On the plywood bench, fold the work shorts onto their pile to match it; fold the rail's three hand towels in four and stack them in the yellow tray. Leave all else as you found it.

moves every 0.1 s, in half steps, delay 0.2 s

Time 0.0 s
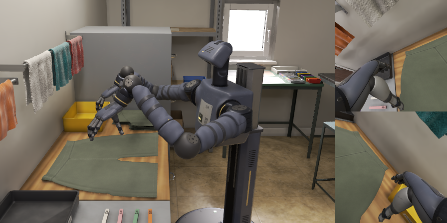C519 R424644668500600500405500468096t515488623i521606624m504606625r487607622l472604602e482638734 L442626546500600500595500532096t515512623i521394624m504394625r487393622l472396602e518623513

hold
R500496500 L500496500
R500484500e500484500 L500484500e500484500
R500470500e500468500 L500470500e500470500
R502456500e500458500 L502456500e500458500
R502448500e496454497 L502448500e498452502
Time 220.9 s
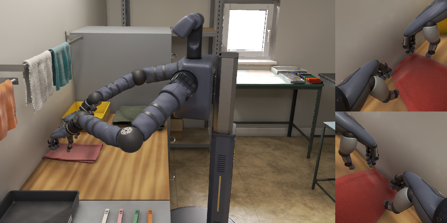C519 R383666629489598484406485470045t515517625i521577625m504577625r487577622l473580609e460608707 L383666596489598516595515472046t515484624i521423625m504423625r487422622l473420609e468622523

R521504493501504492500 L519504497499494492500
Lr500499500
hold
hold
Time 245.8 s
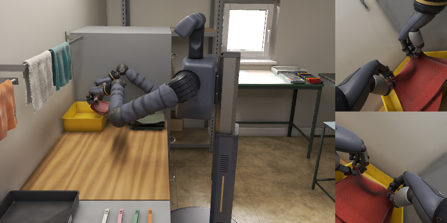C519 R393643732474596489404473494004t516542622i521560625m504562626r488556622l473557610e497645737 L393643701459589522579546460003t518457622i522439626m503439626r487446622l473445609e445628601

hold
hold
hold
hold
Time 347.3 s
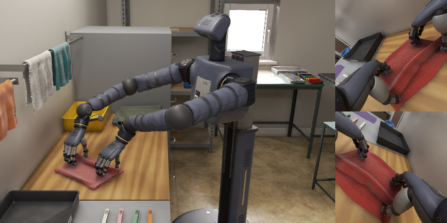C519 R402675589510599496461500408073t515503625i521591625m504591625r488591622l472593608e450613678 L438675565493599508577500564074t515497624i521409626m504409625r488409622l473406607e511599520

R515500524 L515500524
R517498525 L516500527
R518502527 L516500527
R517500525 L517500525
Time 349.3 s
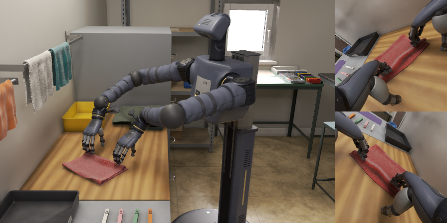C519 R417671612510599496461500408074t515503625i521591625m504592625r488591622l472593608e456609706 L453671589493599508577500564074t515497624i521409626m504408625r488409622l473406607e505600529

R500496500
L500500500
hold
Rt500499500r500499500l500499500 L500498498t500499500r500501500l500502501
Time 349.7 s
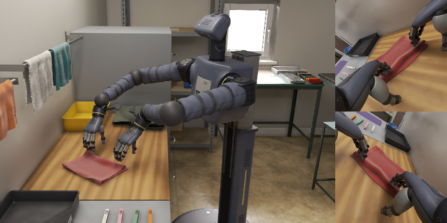C519 R418670613510599496460500408074t515503625i521591625m504592625r488591622l472593608e457608707 L454670589493599508577500564074t515497624i521409626m504408625r488409622l473406607e504599529

R497500495t500506500i500496500m500498500 L497498492t500494500i500502500m500502500
R490498488500502502500t500502500m500497500r500497500l500497501 L494498483498500500500t500496500i500503500m500504500r500503500l500504501
R484496482499504504500t500503500m500496500r500497500 L492496473498498500500t500494500m500502500r500503500l500503501
R481494479501506504500t500506500i500496500r500495500l500495501 L489494466498498500500t501485500i500508500m500505500r500505500l500504501
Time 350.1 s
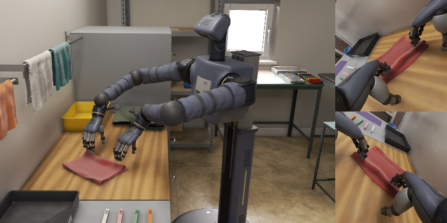C519 R417670612510599496460500408070t515505625i521589625m504591625r488591622l473592608e456608706 L453669588493599508577500564070t515494624i521410626m504409625r488409622l473408608e505599528

R481494479500506502500t500502500m500497500r500497500e489492478 L489496464496498499500t500499500i499500500m500501500
R480496481499506504500t500503500i500495500m500495500r500495500l500495500 L491496466t500492500i500505500m500504500r500506500l500505500
R484498484499506504500t500503500i500496500m500495500 L492498473496498499500t500503500m500503500r500503500l500503500
R486500484499506504500i500495500m500495500r500495500l500495500 L493498477t500499500m500505500r500505500l500504500
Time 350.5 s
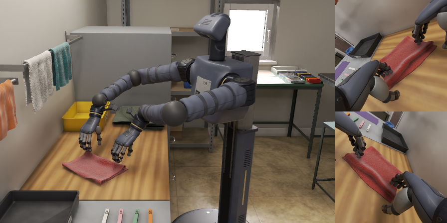C519 R413669608508600495457499410062t515509625i521585625m504587625r488586622l473587609e454607702 L451669581493600505576502565058t515486625i521414626m504413625r488414622l473413609e507597525

R488500488499508504500t500503500i500496500m500495500r500496500l500497500 L495498481498498500500i500504500m500505500l500503500
R493498491499506504500t500504500i500495500m500495500r500495500l500495500 L494498485496498499500t500497500i500505500m500505500r500505500l500504500
R497498494499506504500m500495500r500496500l500497500 L497500492i500505500m500505500r500504500l500504500
R499502496500506502500t500504500i500496500m500496500r500496500l500497500 L499504496t500496500i500505500m500505500r500504500l500504500
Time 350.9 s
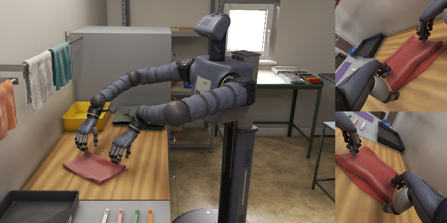C519 R410668605504600495452497412053t515512625i521579625m504580625r488580622l473581609e453608699 L449668576494600503575503566052t515486625i521419626m504419625r488420622l473418609e508597523

R498518498t500504500 L500518498498500500500i500502500m500501500
R500532500t500506499i500497500r500498500l500498500 L500532498t500489498i500507499m500503499r500502500l500502500e497510506
R500536502t501516497i500492499m500496499 L500536500t500497500i500503500m500501500
R500530502t500504500i500498500m500499500 L500528502t501489498i500507499m500504500
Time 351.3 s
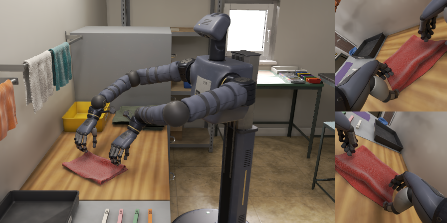C519 R409671604503600494450497414043t515517625i521575625m504575625r488576622l473578609e453609698 L449671575494600501575504566043t515482624i521425626m504423625r488424622l473422609e508598524

R500518500t500497500i500502500 L502516502t500504501i500497501m500501501
Rt499493501 Li500497500
Lt499507501
L500500500
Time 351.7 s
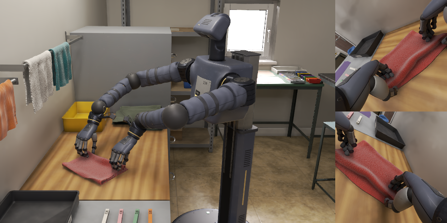C519 R409676604503600494450497414037t515522624i521573625m504574625r488575622l473577609e454611698 L449676575494600501575504566034t516476624i521428626m504426625r488425622l473423609e507600525

hold
Rt500504500i500496500m500496500r500496500l500495500 Lt500496500i500504500m500505500r500505500l500503500
Rt500505500m500495500r500495500 Lt500495499i500502500m500502499r500506500l500506500
Rt500501500i500498500m500499500r500495500l500495500 Lt501486497i500506499m500504499r500506500l500506500
Rt501507499i500497500m500499500r500495500l500496500 Lt500498500i500501500m500501500r500504500l500505500
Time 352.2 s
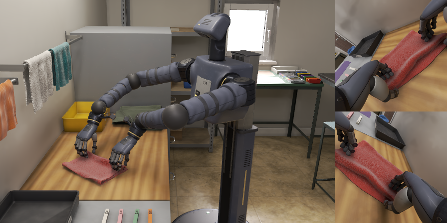C519 R409676604503600494450497414036t515521624i521572625m504572625r488573622l473574609e454611698 L449676575494600501575504566036t515479624i521428625m504428626r488427622l473425609e507600525

Rt500501500i500498500m500499500r499499500l499500500 Lt501490498i500506499m500504499r500503500l500504500
Rt501508498i500496499m500497499r499496500l500497500 Lt501483495i500510498m500507499r500503500l500503500
Rt500500501i500497500m500497500r500497500l500497500 Lt502477492i500513497m500508498r500503500l500503500
Rt500502500i500496500m500496500 Lt502482493i499511497m500507498r500504500l500503500
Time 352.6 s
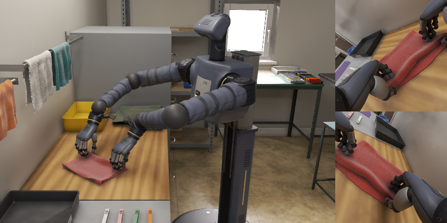C519 R409676604503600494450497414029t515526624i521569625m504570625r487568622l472571609e454611698 L449676575494600501575504566022t516469623i521433625m504431625r488433622l473431609e507600525

Rt499501501m500496501l500498500 Lt501489496i499508498m500506499r500504500l500504500
Rt500504499m500499500r500497500l500497500 Li499509498r500504500l500504500
Rt501514496i500494498m500497498r500496500l500496500 Lt501491497i500508498r500503500l500504500
Rt500501500i500499500m500499500 Lt501495499i500507499r500503500l500504500
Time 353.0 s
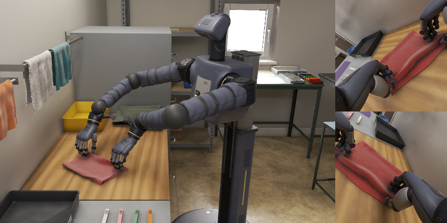C519 R409676604503600494450497414022t515529624i521565625m504566625r488565622l473567609e454611698 L449676575494600501575504566003t516456619i520439624m504438624r488438622l473435609e507600525

Rt500506499i500497500m500497500r500497500l500497500 Lt500499501i500505499m501503500r500503500
Rt501510497i500494499m500496500 Lt500502501i500503499l500502500
Rt502520493i499489497m501493498r500498500l500498500 Lt500499500i500505499r500503500l500502500
Rt502519492i499489496m501493497r500497500l500497500 Lt501490496i500509497m500505498
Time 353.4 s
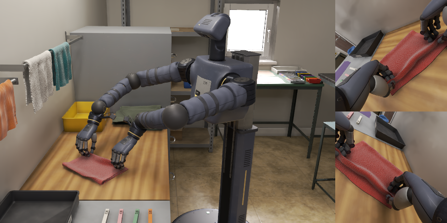C519 R409676604503600494450497414012t516536623i521562625m504563625r488561622l473563609e454611698 L449676575494600501575504566004t516458621i521439625m504439624r488441622l473440609e507600525

Ri499489496m500493498r500497500l500497500 Lt502483493i500512496m500506498
Rt502515493i500488496r500497500l500497500 Lt502482493i500512496m500506498l500501500
Lt502483492i499513496m500506498
Rt502516493i500487496m500494498r500498500l500498500 Lt501482492m500507497r500501500l500502500
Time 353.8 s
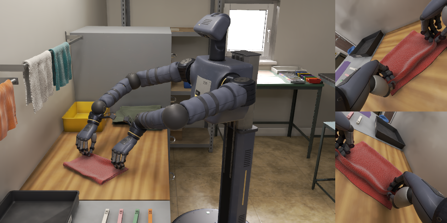C519 R409676604503600494450497414001t516543621i521560624m504558624r488557622l473559609e454611698 L449676575494600501575504566002t517457621i521440625m504441625r488444622l473442609e507600525

Rr500498500 Li499514495m500508497r500502500
Rt502517492i499486495m501494498l500498500 Lt502481491l500502500
Rt502518492m501494498r500498500 Li500515494
Lm501508497r500501500
Ri499486495m500493497l500499500
Ri499485495r500499500 Li498515495
R500496500t502518492 L500494498
R500488500l500499500 L498488498t501480491m500508497l500501500
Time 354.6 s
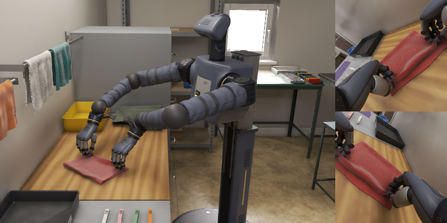C519 R409676604503600494450497414000t516543621i521559625m504557625r488554622l473556609e454611698 L449676575494600501575504566001t517457622i522441625m504441625r488446622l472444609e507600525

R498480498t502519491i499485494r500499500 L498482498i499515494m500508497r500501500
R498474498i499484494m501493497l500499500 L498476498m500509497
R498472498502500502500 L498472498t502479490i499516494r500502500l500501500
R498474498 L498474498
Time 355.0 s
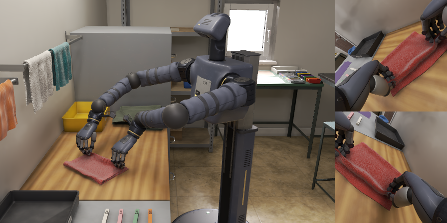C519 R409674604503600494450497414000t516543622i521559625m504557624r488553622l473555609e453610698 L449674575494600501575504566001t516458622i521441625m504442625r488447622l472445609e508599524

R498474498t502520491 L500474498l500501500
R498474498m500493497r500499500 L498474498t502478490
R498478498 L498478498e500484498
R500484498m500492497l500499500 L500486498m501509496e500486498
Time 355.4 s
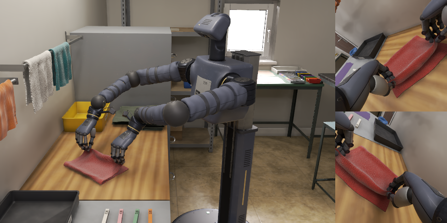C519 R409668603502600495450497414000t517543622i522559625m505557625r488553622l473555609e453608698 L449668575494600501575504566001t516458622i520441626m504443626r488448622l472446609e508596523

L500492498i500517494
R500498500i498483494 L500498500
Rr500499500 Ll500501500
Rt502521490 Lt502477489r500501500
